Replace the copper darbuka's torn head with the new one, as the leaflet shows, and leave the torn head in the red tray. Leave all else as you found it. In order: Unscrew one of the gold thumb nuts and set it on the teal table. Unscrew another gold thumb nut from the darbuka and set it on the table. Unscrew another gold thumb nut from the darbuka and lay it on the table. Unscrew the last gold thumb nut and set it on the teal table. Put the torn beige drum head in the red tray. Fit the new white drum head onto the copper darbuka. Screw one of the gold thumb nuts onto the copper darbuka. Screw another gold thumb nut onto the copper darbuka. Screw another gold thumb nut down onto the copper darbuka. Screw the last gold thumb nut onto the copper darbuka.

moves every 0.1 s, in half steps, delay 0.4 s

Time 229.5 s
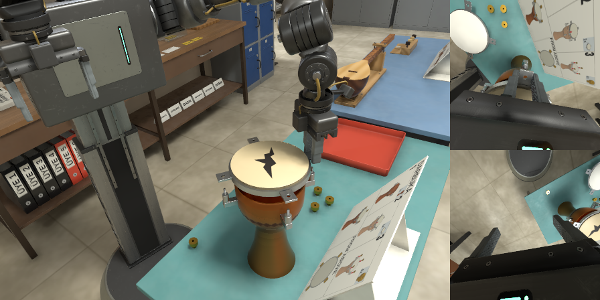C535 R418561384500600500580500561110e362483354 L540613399500600500525500403026e534524457

B500500543
B500500524
L494496495
R491502494 L491496492
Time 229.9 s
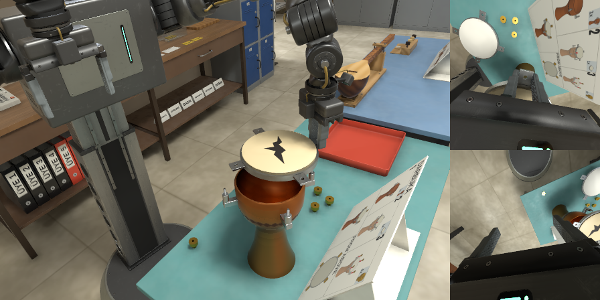C535 R428561387500600500572500569110e373483352 L547613416500600500536500407026e535524470

L495496494
R500500500
hold
hold
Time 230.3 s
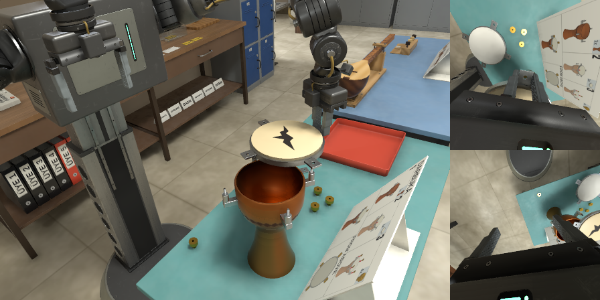C535 R434561390500600500568500574110e384483351 L551613427500600500541500409026e535524483

hold
hold
hold
hold
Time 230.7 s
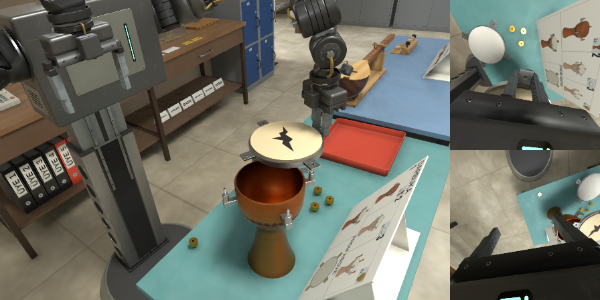C535 R433561390500600500568500573110e383483351 L551613426500600500541500409026e535524482

L501482502498490501500
L503468508498478501500
L509464523500464503500
L516474543501456502500
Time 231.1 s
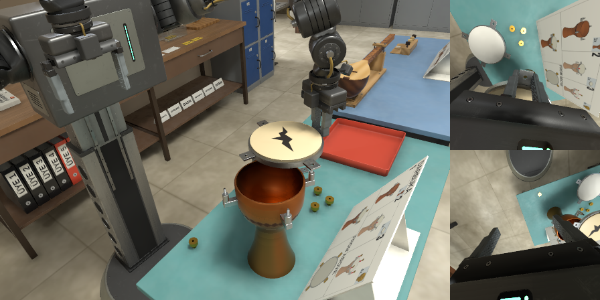C535 R433561389500600500568500573110e383483351 L551613426500600500541500409026e535524482

L529484566498446501500e513488562
L536492586498440501500e514486577
L541502596500436503500e516500583
L541508596500432503500e516512583
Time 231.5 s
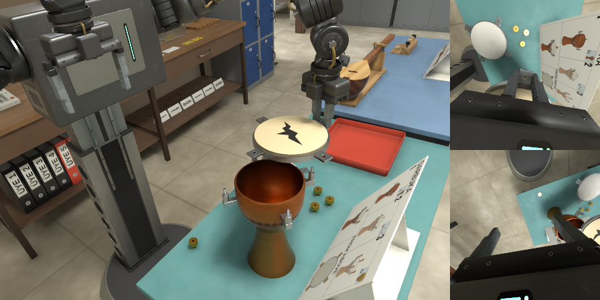C535 R433561390500600500568500573110e383483351 L552608429500600500557500418026e536522484

L538522592501432502500
L536532586500434500500
L534546580500434500500
L534554577500434500500
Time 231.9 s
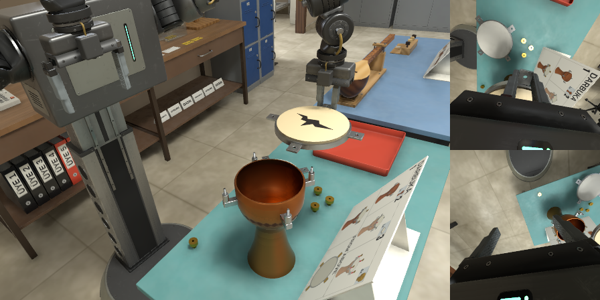C535 R433561390500600500568500573110e383483351 L559607443500600500583500444026e538520498

L532562573500432500500
L529566570497432500500
L530570567499434498500e502544546
L530576567499434498500e500550544
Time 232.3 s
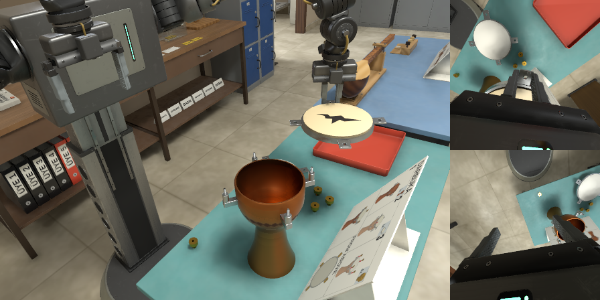C535 R433561390500600500568500573110e383483351 L567615463499600500600501495026e541526513

L528578561499434498500
L527582564499432498500
L527582564499434498500
L527582564499434498500
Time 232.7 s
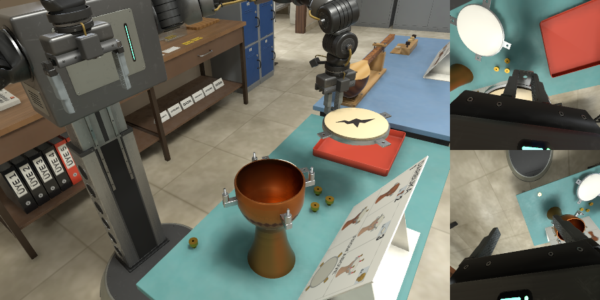C535 R433561390500600500568500573110e383483351 L574629477499600501591500542026e542536523

L526582563499434498500
L526582563499432498500
L528580561499434498500
L528582561499434498500
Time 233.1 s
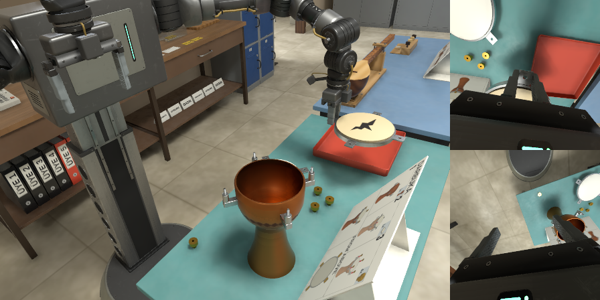C535 R433561390500600500568500573110e383483351 L580646490499600501561500580026e542547528

L527592560499438498500
L524598552500446497500
L517596533500464497500
L507584512e481572447
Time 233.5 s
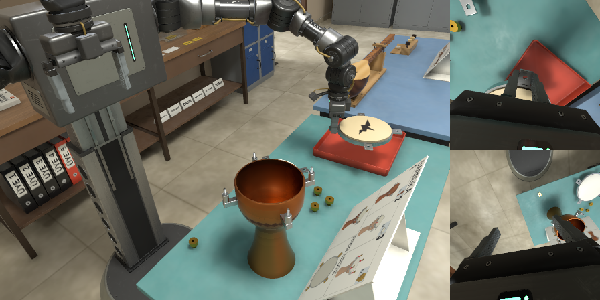C535 R433561390500600500568500573110e383483351 L585663503498600500517500599026e541559530

L503562500e481554457
L500542497e483544467
L502530499500500497500e484538472
L502524499e484534475
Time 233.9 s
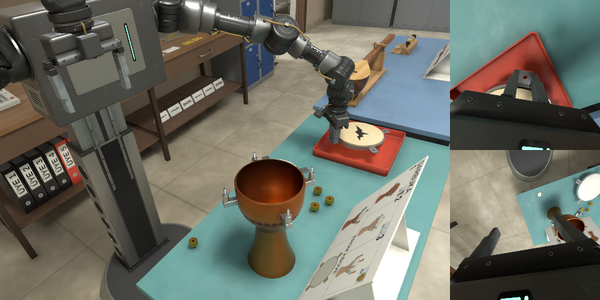C535 R433561390500600500568500573110e383483351 L589683512498600499483500599026e539576522

L503514498e488522484
Le495510494
hold
hold
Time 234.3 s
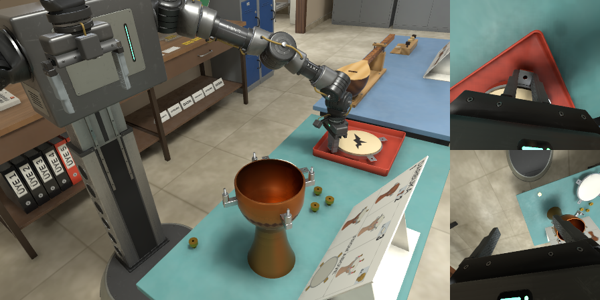C535 R433561390500600500568500573110e383484351 L589691512499600500483500599026e535587514

hold
L498500501500500500518
hold
hold
hold
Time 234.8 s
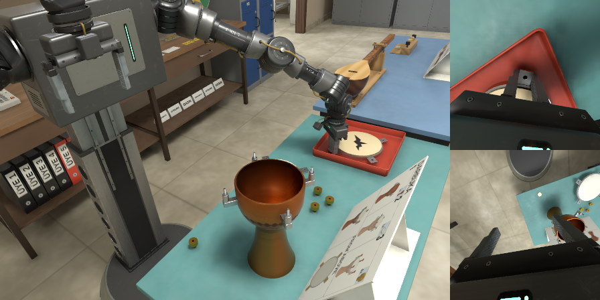C535 R433561390500600500568500573110e383484351 L590693512500600500483500599026e534589511

hold
hold
L500488500
L500466500
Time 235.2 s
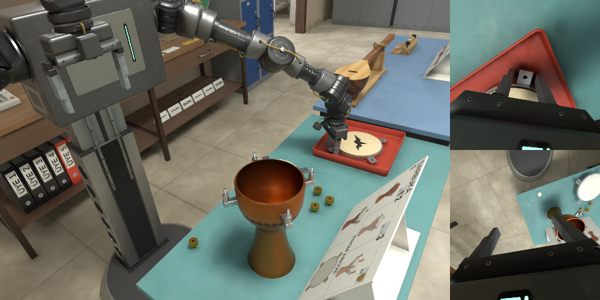C535 R433561390500600500568500573110e383484351 L589693512500600500483500599044e534589511

L500436500
L499408498
L490400490500520500500
L478414477500550500500
L466442463501578502500
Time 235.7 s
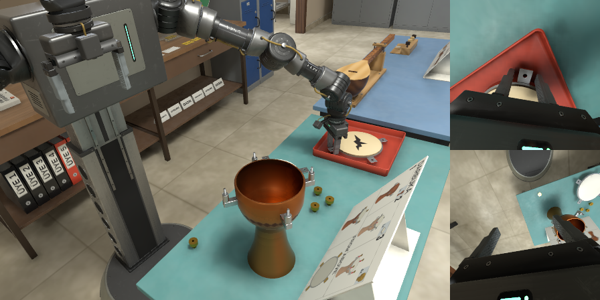C535 R433561390500600500568500573110e383484351 L589690512500600500483500599044e535586515

L461470457501592502500
L458488454501598502500
L460498455498596501500e503476498
L460498455498598501500
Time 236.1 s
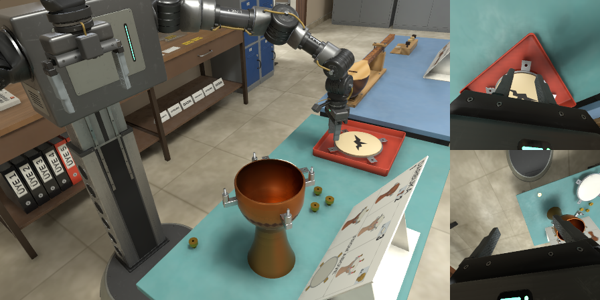C535 R433561390500600500568500573110e383484351 L588672510501600500498500600044e540568530

L457500455501600502500
L457500452501600502500
L457500452500600500500
L458500454500600500500
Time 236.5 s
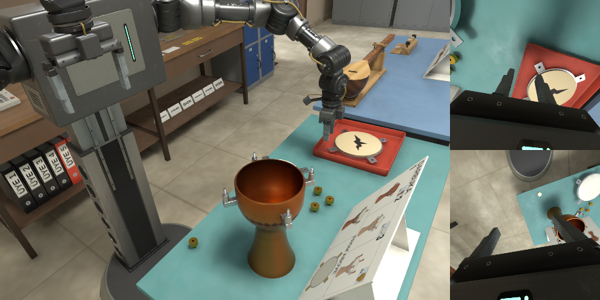C535 R433561390500600500568500573110e383484351 L580668501501600500560500580044e541562532

L458500454500602500500
L458498454500602500500e503496480
L457498455500604500500e503502480
L456500453500602500500e502506479
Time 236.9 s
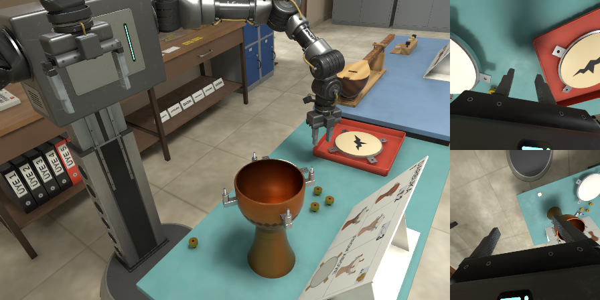C535 R433561390500600500568500573110e383483351 L571668492500600500597500522044e542559529

L457500452501602502500e501504474
L460502455500596500500
L463506460500588500500
L473514470500568500500e499514478
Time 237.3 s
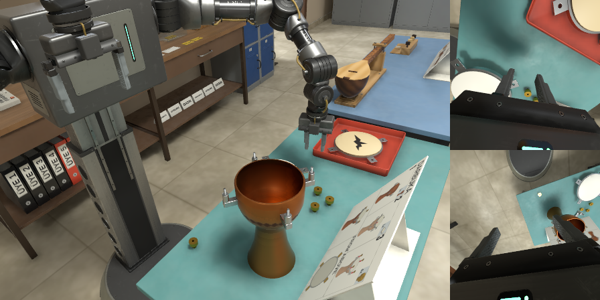C535 R433561390500600500568500573110e383484351 L564668484500600500592499460044e542558524

L483526480500542500500e497528482
L491530492500520500500
hold
hold
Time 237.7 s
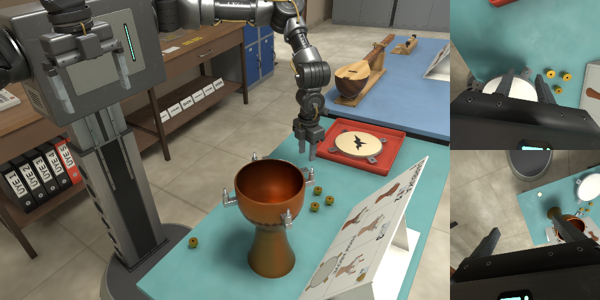C535 R433561390500600500568500573110e383483351 L554669474500600500538500408044e543558519

hold
hold
hold
L500514500
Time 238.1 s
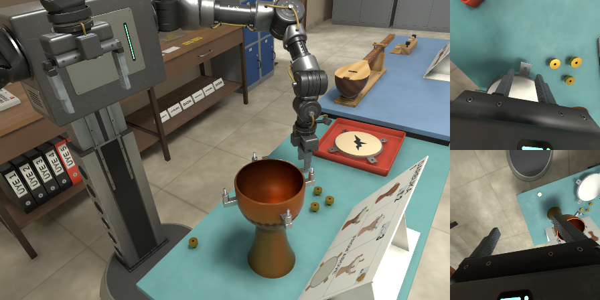C535 R433561390500600500568500573110e383483351 L552673471500600500519500402044e542563516

L500526500
L498534501
L500534500
L500534500
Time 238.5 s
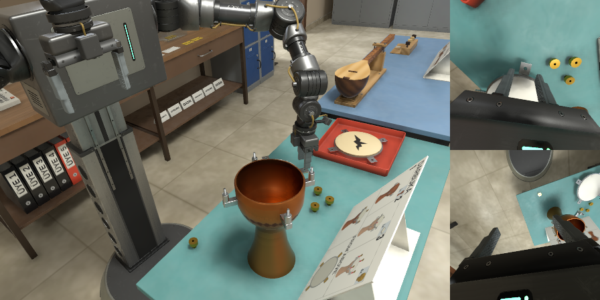C535 R433561390500600500568500573110e383483351 L552673471500600500519500402044e542562516

L500530500
L500518500
hold
hold
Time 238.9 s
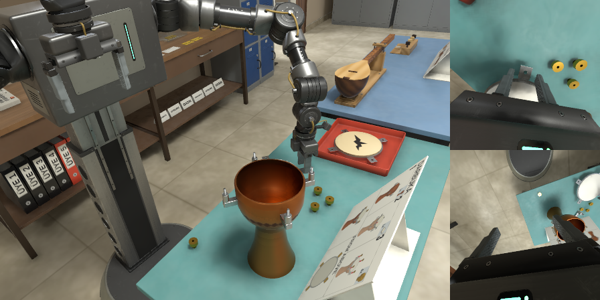C535 R433561390500600500568500573110e383483351 L552679471500600500519500402044e541567514

L500500500500500500460
L500500500500500500460
L500500500500500500460
L500500500500500500462
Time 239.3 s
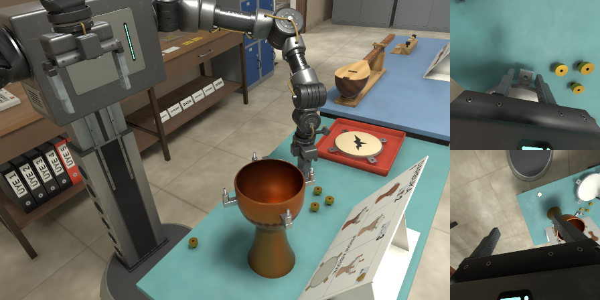C535 R433561390500600500568500573110e383483351 L552683471500600500519500402044e541569513

hold
hold
hold
hold
L500486500
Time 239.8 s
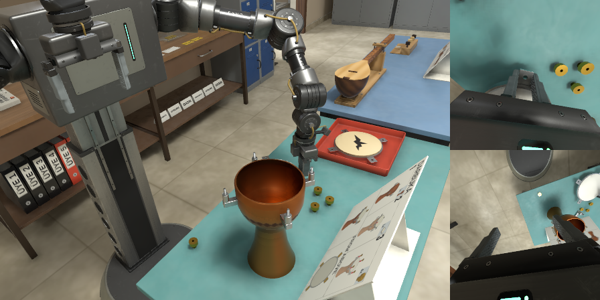C535 R433561390500600500568500573110e383483351 L552683471500600500519500402026e541569513

L500472500
L500460500
L497454500
L495436496500504503500
L491414487500512503500e510442507
L481394471501530502500
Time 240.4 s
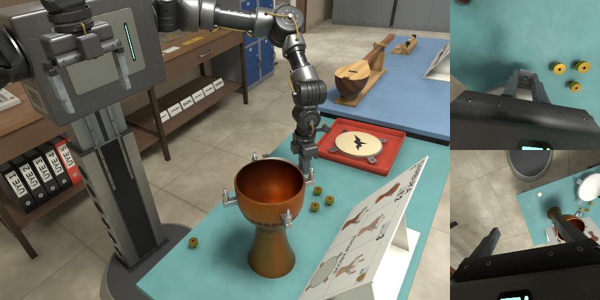C535 R433561390500600500568500573110e383483351 L552680471501600500519500402026e541568513

L467384455501548502500
L461378447501558502500
L459378444501560502500
L460380442501560502500
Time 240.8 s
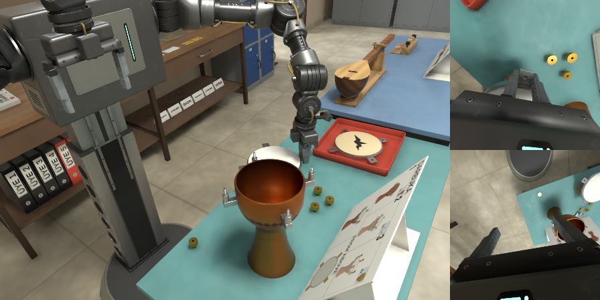C535 R433561390500600500568500573110e383483351 L552669470501600500515500401026e543560517

L459382441501560502500e494418462
L457382438501562502500e489418451
L451386434501562502500e485420449
L447400428501562502500e481430440
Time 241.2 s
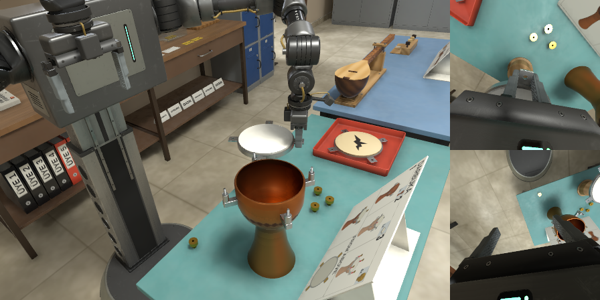C535 R433561390500600500568500573110e383484351 L545645461501600500478500402026e544545513

L444420424501560502500e475442426
L447452425501552502500e477462425
L451478430501542502500e478480427
L459496441500532500500e481492437
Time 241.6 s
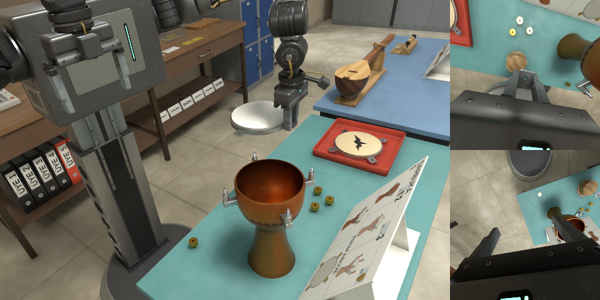C535 R433561390500600500568500573110e383483351 L535619447501600500435500424026e541529504

L466498453498526501500e483496450
L480498473500514503500
L491498492
hold
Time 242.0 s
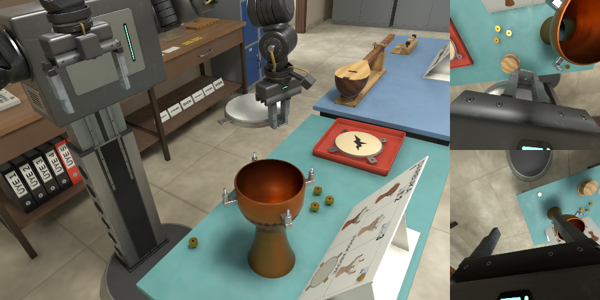C535 R433561390500600500568500573110e383483351 L524610432500600500413501451026e537520490

hold
hold
B500500495
B500500481
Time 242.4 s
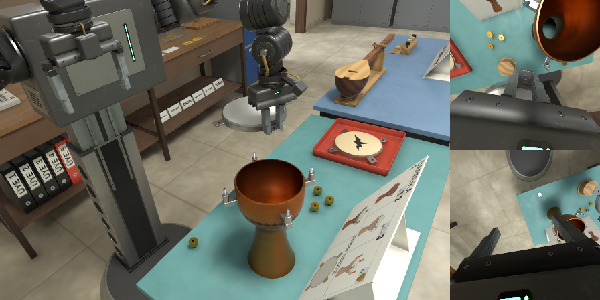C535 R433561390500600500568500573110e383483351 L521610427500600500409500459026e535520483

L497498500 B500500462
R496500498 L495498496 B500500449
R494500495 L494498495504502499500 B500500448
B500500457
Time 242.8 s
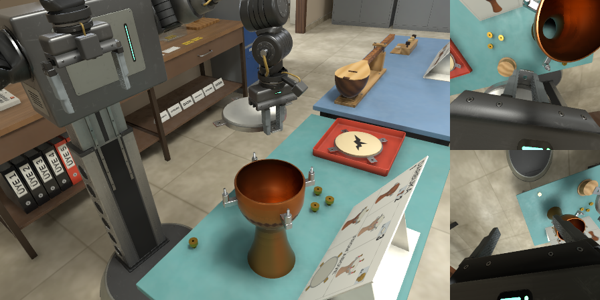C535 R433561389500600500569500573110e383484351 L520610426500600499409499459026e535520483

L501498502 B500500474
hold
R508498507 L506500508498498501500
R506500505 L505500506
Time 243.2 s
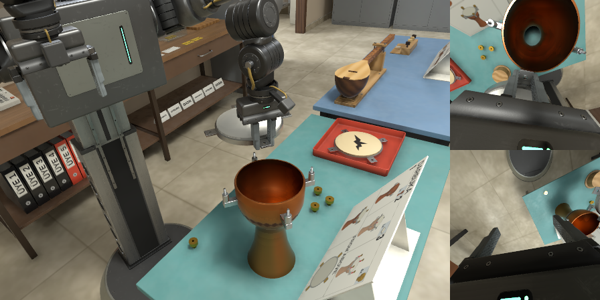C535 R420561384500600500578500563110e367484353 L512610409500600501404500473026e534520464

hold
hold
hold
hold
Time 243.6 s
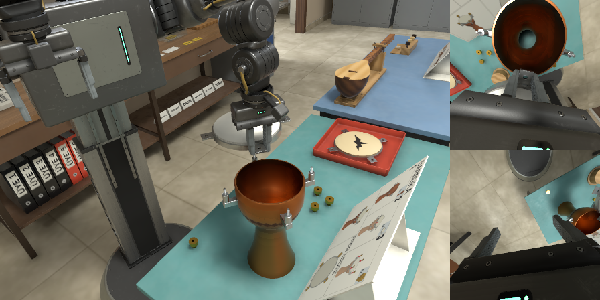C535 R417561384500600500580500560110e361484354 L510610406500600500403500475026e533520458

hold
hold
hold
L504500482
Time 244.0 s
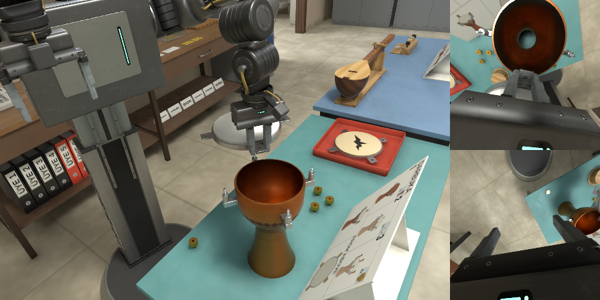C535 R417561384500600500580500560110e362484354 L510610406500600500403500475026e533520458

L509502461
L515504437
L522506419
L528506400
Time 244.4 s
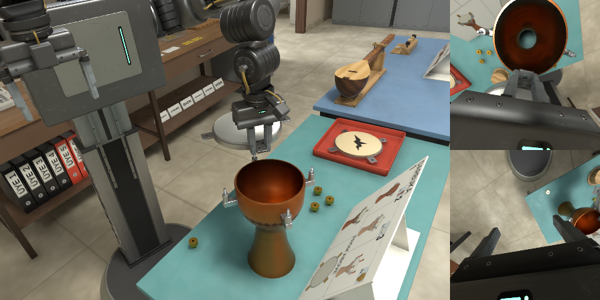C535 R418561384500600500580500560110e362484354 L510610406500600500403500475026e533520458

L531508393
L529506397
L524506408
L518504430
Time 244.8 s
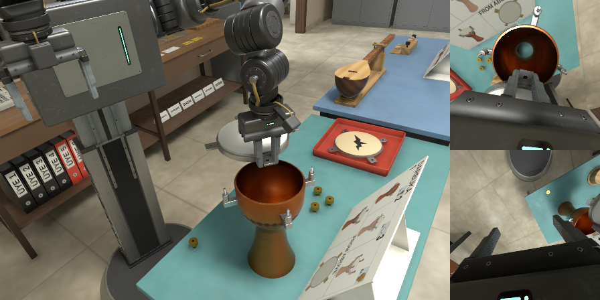C535 R418561384500600500580500560110e362484354 L514611392499600500403499475026e529522450

L514502452
L509500476
hold
hold
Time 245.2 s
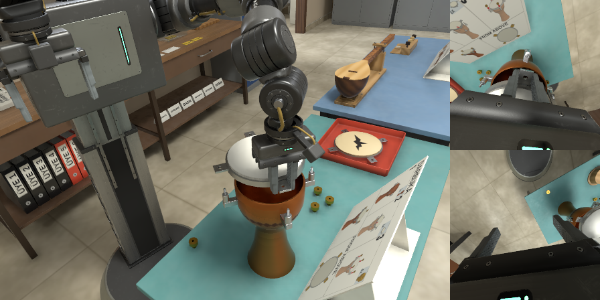C535 R417561384500600500580500560110e362484354 L519613372499600500403499475026e516526433

hold
hold
L498498501
hold
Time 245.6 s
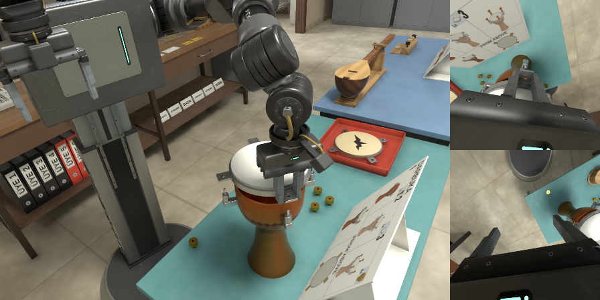C535 R418561384500600500580500560110e362484354 L521613367500600500403500475026e509529427

L497498502
hold
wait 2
L500500500
L500504500
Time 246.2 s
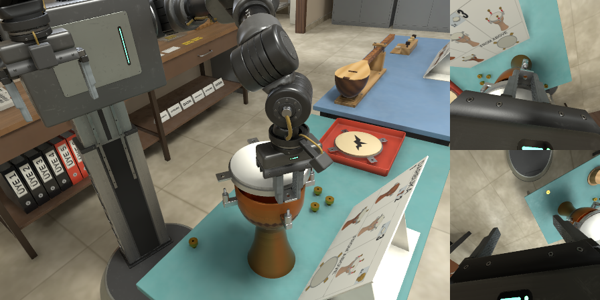C535 R418561384500600500580500560110e362484354 L520613368500600500403500475026e509529427

L500508500
L500510500
L500512500
L498512501
L498512501
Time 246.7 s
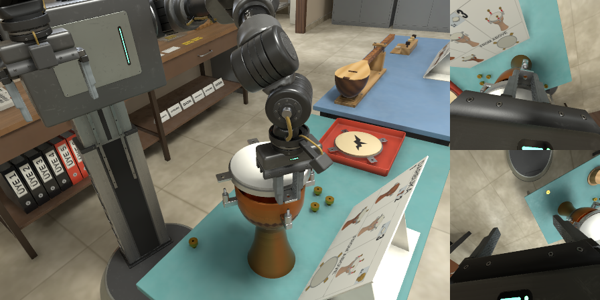C535 R418561384500600500580500560110e362484354 L521614367500600500403500475026e509529427

L498510501
L498510501
L498510501
L500510503
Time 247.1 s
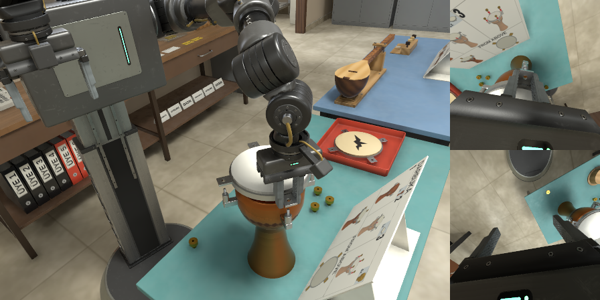C535 R418561384500600500580500560110e362484354 L521616367500600500403500475026e509531427

L501510502
L500510503
L498512501
L498510501
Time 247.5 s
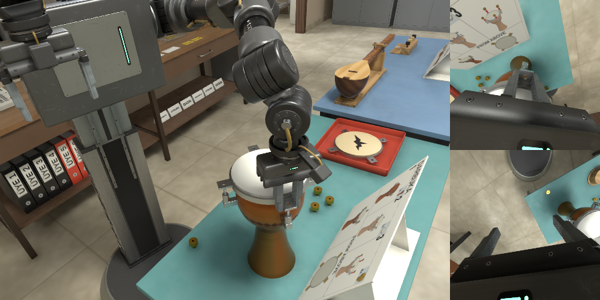C535 R418561384500600500580500560110e362484354 L520619367500600500403500475026e509533426

L498510501
L500510500
L500512500
L500510503
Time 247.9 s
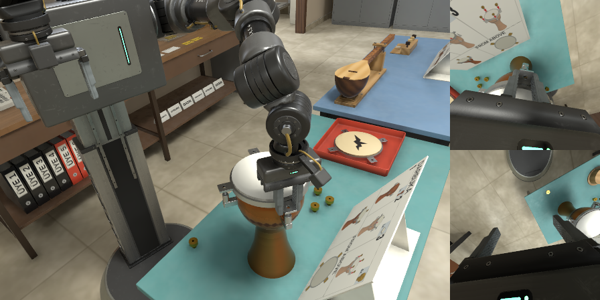C535 R418561384500600500580500560110e362484354 L521622367500600500403500475026e509534426

L500510503
L500510503
hold
hold
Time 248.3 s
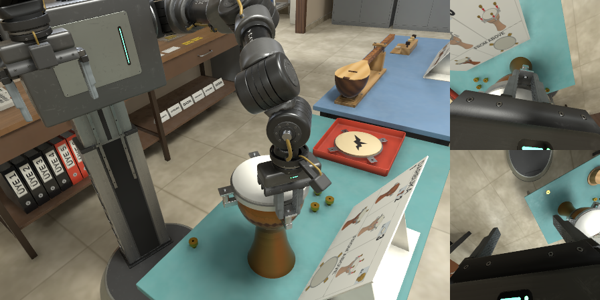C535 R418561384500600500580500560110e362484354 L521624367500600500403500475026e509536426

hold
L499500498499500498518
hold
L500500500
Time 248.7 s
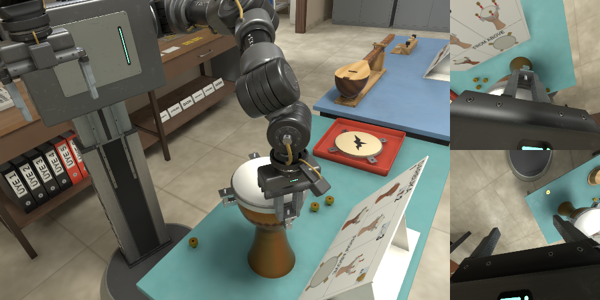C535 R418561384500600500580500560110e362484354 L521626367500600500403500475026e509538425

hold
hold
hold
L500496500
L500480500
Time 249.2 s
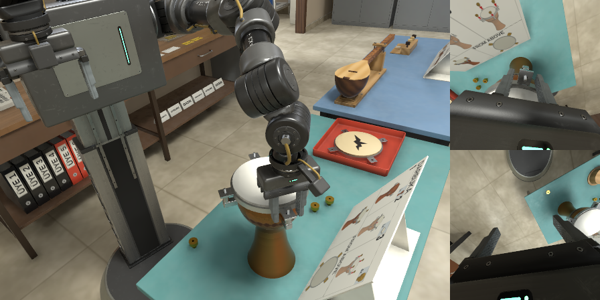C535 R417561384500600500580500560110e362484354 L521626367500600500403500475044e509538426

L498456501
L498430501
L494416505500498500500
L475424516500492500500
L453446530500484500500e521446532
L427474546501476502500e528454539
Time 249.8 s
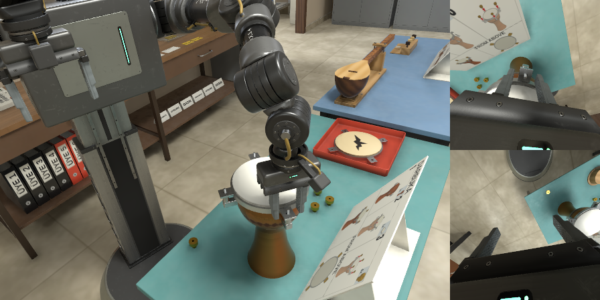C535 R418561384500600500580500560110e362484354 L521622367500600500403500475044e509535426

L408490558501468502500e530468537
L394500565500464500500e524472532
L388502567500462500500e515478524
L388502567501462502500e507486512
